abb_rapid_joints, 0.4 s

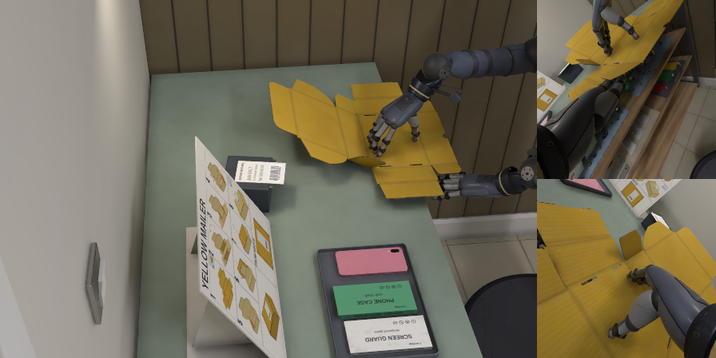R joints 18 25 -34 99 36 -62 -8, 509 -102 815, 2 1 -100, 74 67 3, 96, tips 15 -12 122, 21 106 124, 4 107 125, -13 107 122, -28 104 102. L joints -20 15 -41 115 -27 -49 35, 324 31 753, 16 -5 -99, -94 29 -17, 29, tips 55 -104 74, 26 -143 97, 4 -153 103, -17 -144 98, -39 -121 88. Torso joints 754. Base. Camera 502 1451 2017, 17 -74 -65, -98 -21 -1
T_ROB_R: MoveAbsJ [18.0,24.9,-33.7,99.1,35.5,-61.6,-8.1], vmax, fine, tool0;
T_ROB_R: g_MoveTo 96.0;
T_ROB_R: Set_thumb [15.1,-12.1,122.3];
T_ROB_R: Set_index [21.5,106.2,124.0];
T_ROB_R: Set_middle [4.0,106.7,124.7];
T_ROB_R: Set_ring [-12.5,106.7,121.6];
T_ROB_R: Set_little [-28.1,104.4,102.2];
T_ROB_L: MoveAbsJ [-20.1,15.0,-40.9,114.9,-27.2,-49.2,35.2], vmax, fine, tool0;
T_ROB_L: g_MoveTo 29.0;
T_ROB_L: Set_thumb [55.3,-104.0,74.1];
T_ROB_L: Set_index [26.3,-143.0,97.2];
T_ROB_L: Set_middle [4.2,-153.1,102.6];
T_ROB_L: Set_ring [-17.2,-144.2,97.9];
T_ROB_L: Set_little [-39.3,-121.1,87.7];
Set_torso [754.1];
Set_base [0.0,0.0,0.0];

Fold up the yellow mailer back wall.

T_ROB_R: MoveAbsJ [17.9,24.7,-34.1,97.8,35.9,-61.4,-8.7], vmax, fine, tool0;
T_ROB_R: g_MoveTo 88.6;
T_ROB_R: Set_thumb [14.1,-7.5,123.5];
T_ROB_R: Set_index [21.4,106.3,124.4];
T_ROB_R: Set_middle [5.0,100.7,126.7];
T_ROB_R: Set_ring [-12.6,106.7,121.6];
T_ROB_L: MoveAbsJ [-10.1,25.2,-42.6,122.7,-6.1,-53.9,24.1], vmax, fine, tool0;
T_ROB_L: g_MoveTo 29.6;
T_ROB_L: Set_thumb [55.1,-104.0,74.1];
T_ROB_L: Set_index [26.6,-143.0,96.9];
T_ROB_L: Set_middle [4.3,-153.3,101.2];
T_ROB_L: Set_ring [-18.1,-145.2,96.9];
T_ROB_L: Set_little [-39.7,-123.3,84.5];
Set_base [-0.2,0.0,0.0];
